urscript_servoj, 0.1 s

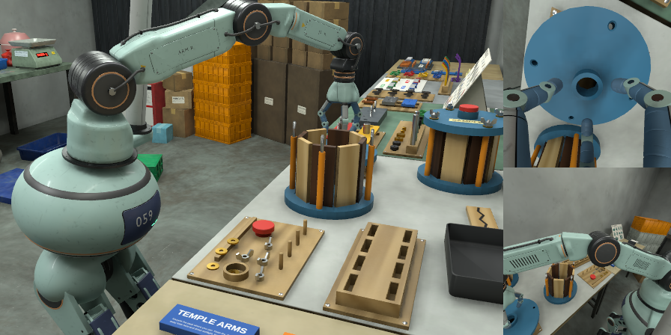R joints -55 61 43 -7 72 65, 379 563 108, 0 -1 -100, 99 -14 0, 72, tips 0 -44 147, 38 22 147, -38 22 147. Torso joints 271. Base. Camera 698 -905 516, -36 87 -33, 92 38 0
servoj([-0.9582, 1.0644, 0.7516, -0.1238, 1.2526, 1.1380])
rq_move(125)
set_thumb([0.000, -0.044, 0.147])
set_index([0.038, 0.022, 0.147])
set_middle([-0.038, 0.022, 0.147])
set_torso([0.271])
set_base([0.000, 0.000, 0.0000])

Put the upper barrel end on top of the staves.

servoj([-0.9554, 1.0935, 0.7473, -0.1247, 1.2278, 1.1384])
rq_move(126)
set_base([0.000, 0.000, -0.0002])
